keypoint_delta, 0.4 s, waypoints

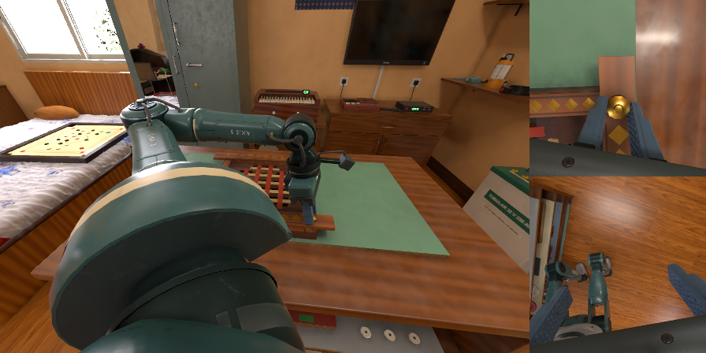R 427 89 -257, 0 100 0, 41 0 -91, 110. L 111 353 347, 22 97 -9, -36 0 -93, 24. Base. Head 66 35. Camera 1230, 0 57 82, 100 0 0

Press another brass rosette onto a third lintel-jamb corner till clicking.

R500499500 L500499500496501488505501512 B500500500
